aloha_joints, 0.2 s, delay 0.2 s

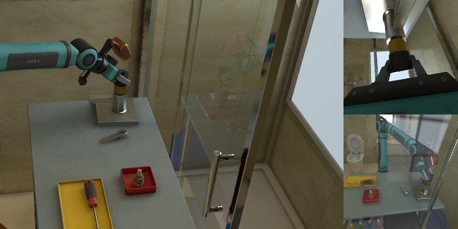R joints -38 -7 110 0 27 0, 607 424 1008, 60 47 -65, -61 79 0, 51. Base. Camera 644 -1308 2104, 7 81 -58, 99 -2 11
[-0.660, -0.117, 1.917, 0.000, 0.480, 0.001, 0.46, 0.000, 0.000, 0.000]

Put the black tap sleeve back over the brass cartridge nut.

[-0.659, -0.114, 1.935, 0.003, 0.458, -0.002, 0.37, 0.000, 0.000, 0.000]
